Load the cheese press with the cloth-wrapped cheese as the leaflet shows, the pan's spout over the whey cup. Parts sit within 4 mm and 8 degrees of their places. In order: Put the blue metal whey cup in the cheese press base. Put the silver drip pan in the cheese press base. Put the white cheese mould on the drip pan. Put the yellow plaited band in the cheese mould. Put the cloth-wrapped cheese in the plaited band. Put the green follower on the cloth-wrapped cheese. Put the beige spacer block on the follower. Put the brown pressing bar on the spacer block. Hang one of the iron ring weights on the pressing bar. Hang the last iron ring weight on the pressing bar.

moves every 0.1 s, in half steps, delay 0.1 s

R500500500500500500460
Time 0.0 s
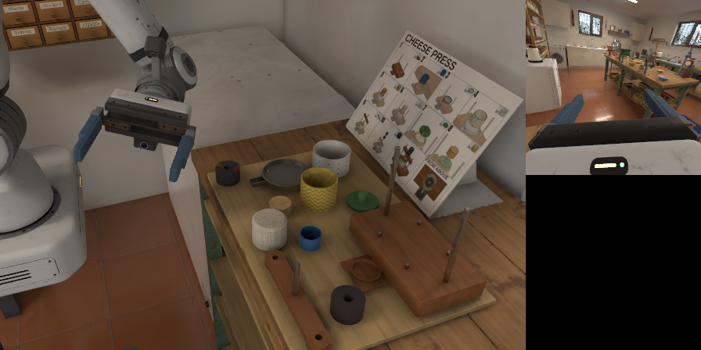C536 R457583376492510401403478506110e411499426

R504486499504498502460
R514464500508496504460
R538476498518486512460
R568518500529474521467
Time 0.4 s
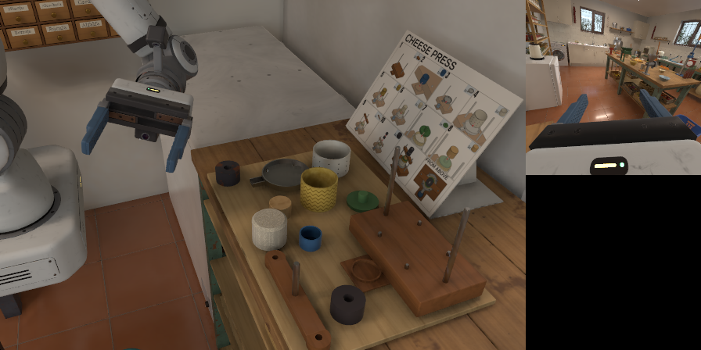C536 R459578376493513401403476503090e407498425

R591560506538462530500
R599580514540458531500
R593588523539456529500
R592592532538454527500
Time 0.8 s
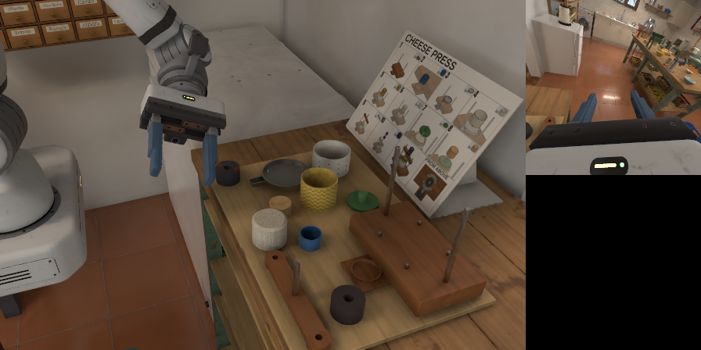C536 R477590378512538408413460472061e407498424

R590592540535450527500
R586590548536448524500
R581584554535448522500
R578580561534446521500
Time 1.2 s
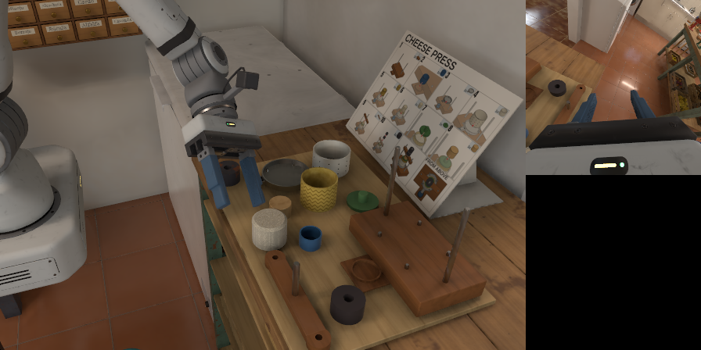C536 R494609387531562428437457436061e415500424

R573574568531444517500
R567570573530442516500
R562564576531442513500
R557558580530442509500
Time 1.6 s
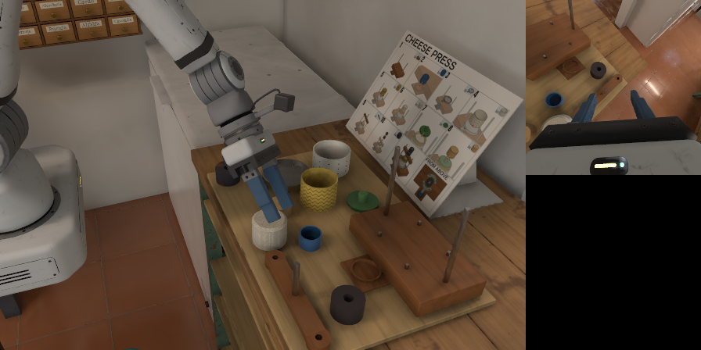C536 R507622399543577453468465412061e423503424

R552550583531440506500
R543546587529440504500
R538542588527440501500
R533540587528440498500
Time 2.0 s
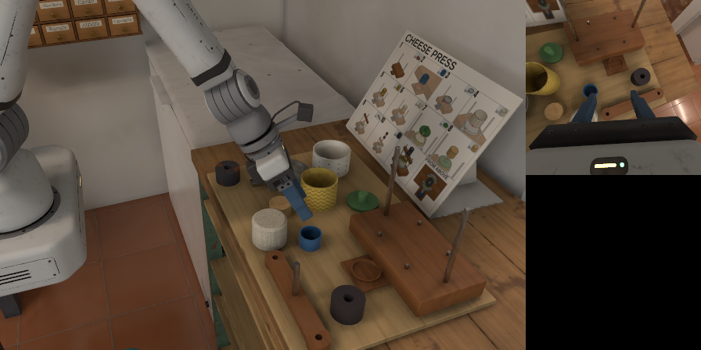C536 R518633418550586494513485402061e431507422

R525540572525450495500
R517540554520464494500
R510532532513478494500
hold
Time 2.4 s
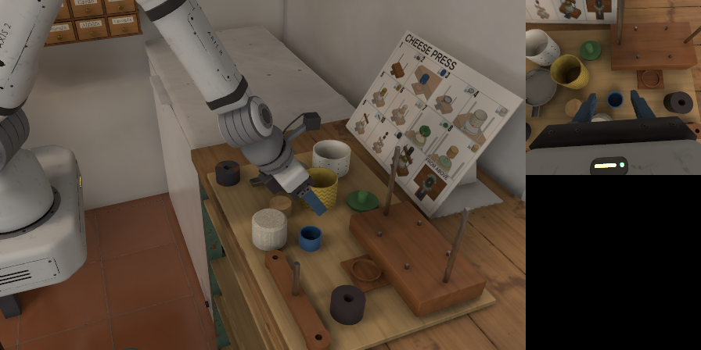C536 R522641431550584523543499410061e441513420

hold
hold
R500504500
R499524496
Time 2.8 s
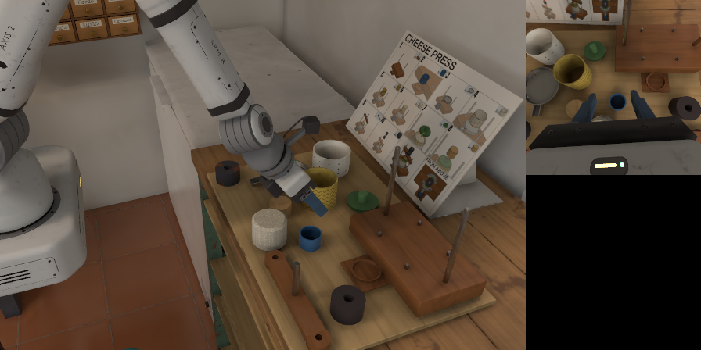C536 R522642432551583525545500411061e443514420

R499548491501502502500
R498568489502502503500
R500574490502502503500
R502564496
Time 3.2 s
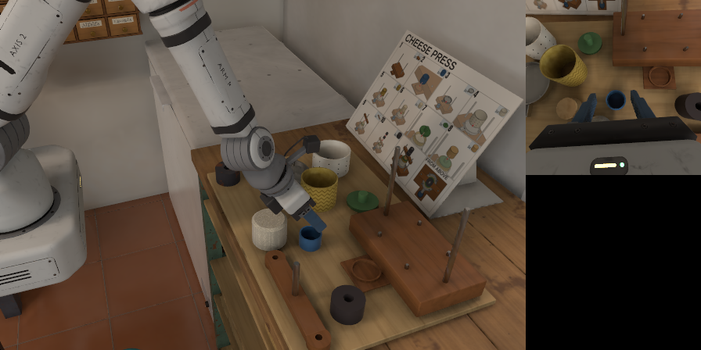C536 R522652430550583525544501410061e449519418

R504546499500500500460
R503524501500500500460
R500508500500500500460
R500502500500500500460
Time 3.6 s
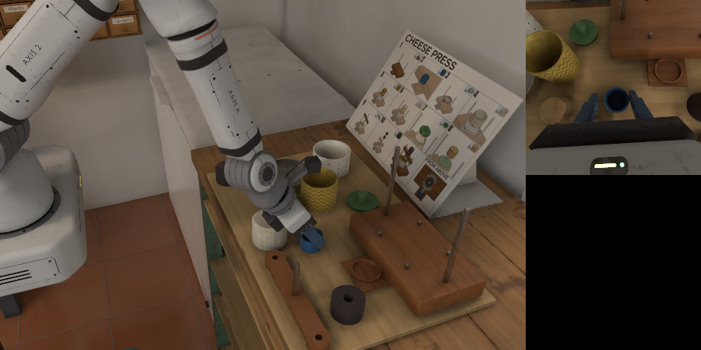C536 R523661430550583525543502410052e457526418

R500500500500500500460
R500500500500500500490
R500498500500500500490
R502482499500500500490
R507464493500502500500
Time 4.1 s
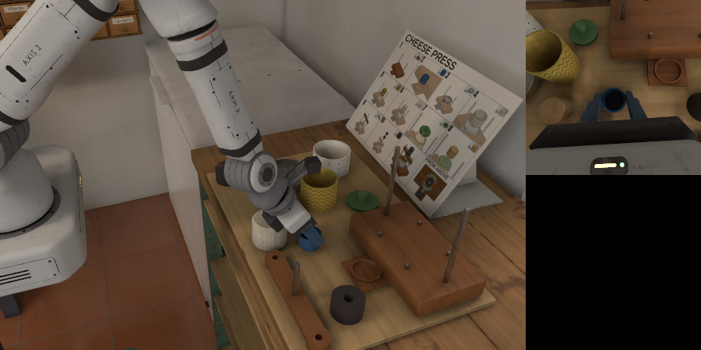C536 R523661430550583526543502410044e457526418

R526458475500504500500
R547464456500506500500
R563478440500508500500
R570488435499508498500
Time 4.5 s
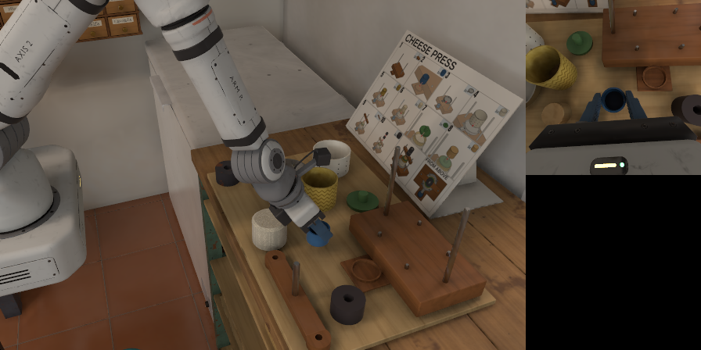C536 R526654427550583525542502409044e454523416

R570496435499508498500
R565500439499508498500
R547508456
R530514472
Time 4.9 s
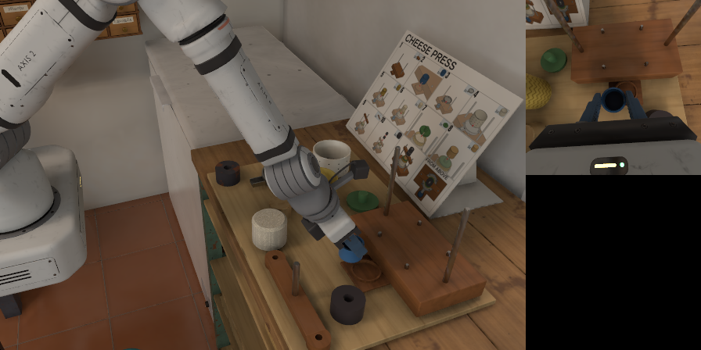C536 R542653413551583522537502407044e458528410

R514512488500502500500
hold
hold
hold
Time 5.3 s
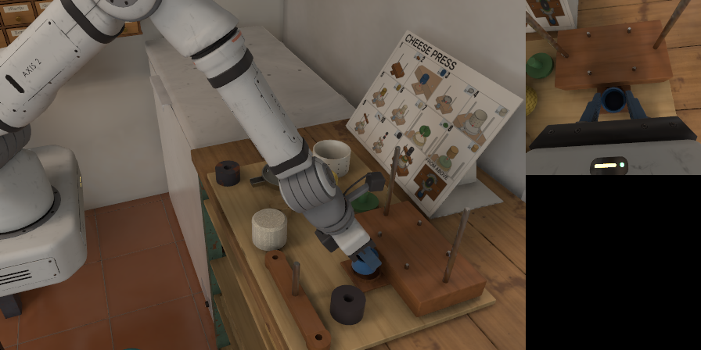C536 R546655409551583521535502406044e461531408

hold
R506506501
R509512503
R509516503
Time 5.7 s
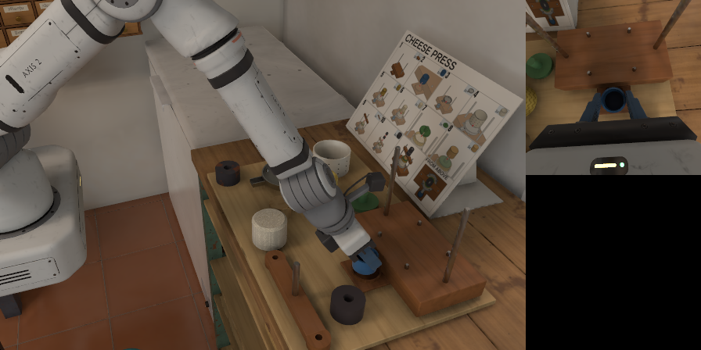C536 R546656409551583521535502406044e461532408

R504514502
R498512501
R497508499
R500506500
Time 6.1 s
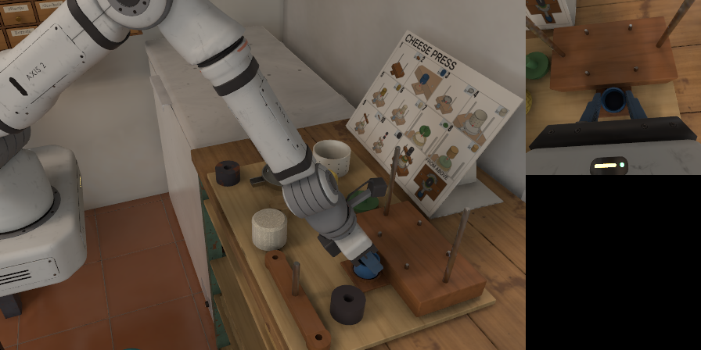C536 R547659410551583521535501406044e463534408

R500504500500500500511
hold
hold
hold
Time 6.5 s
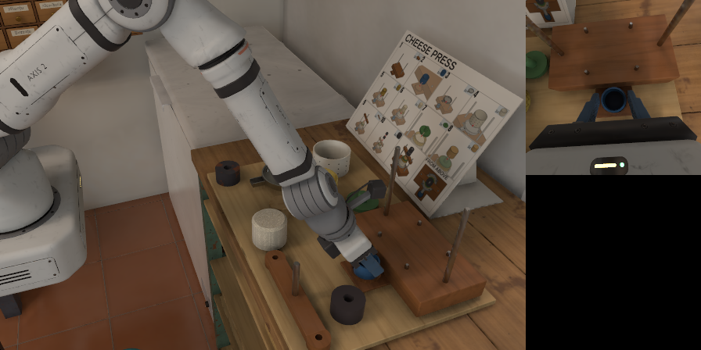C536 R547659410551583521535501406054e463535408

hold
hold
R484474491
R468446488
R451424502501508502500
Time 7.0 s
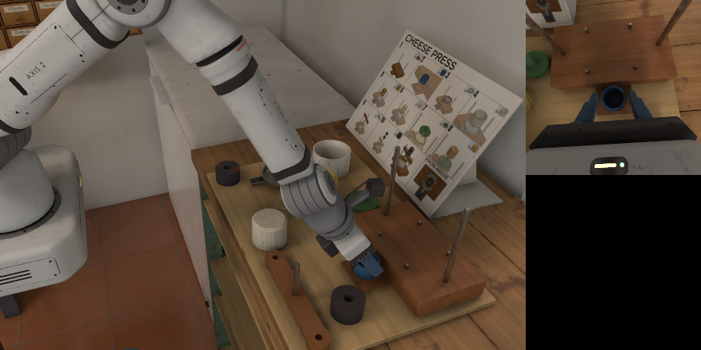C536 R546658409551583521535502406055e462533408

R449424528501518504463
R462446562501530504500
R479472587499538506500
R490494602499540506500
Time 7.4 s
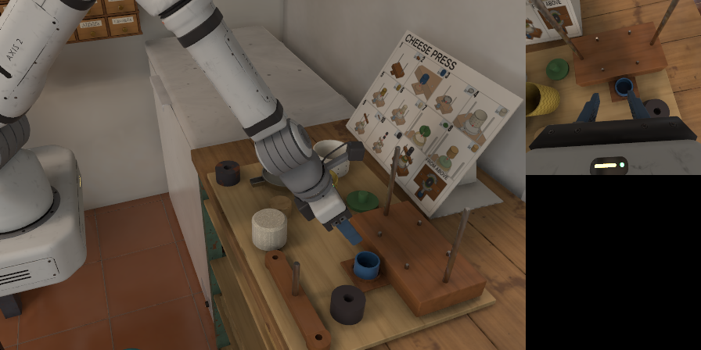C536 R537644416552584513521502402046e451520413

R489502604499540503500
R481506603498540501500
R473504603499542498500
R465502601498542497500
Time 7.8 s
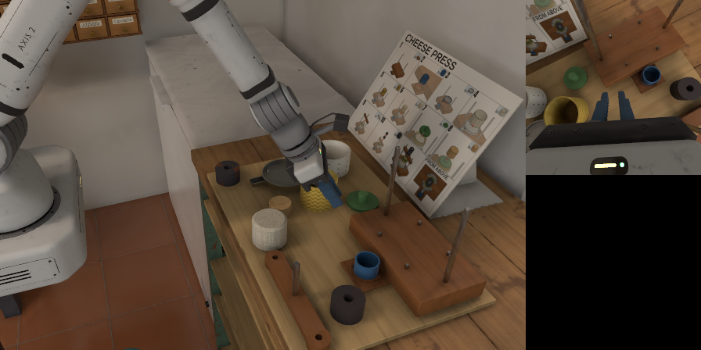C536 R534644437552586497492501400018e448518429

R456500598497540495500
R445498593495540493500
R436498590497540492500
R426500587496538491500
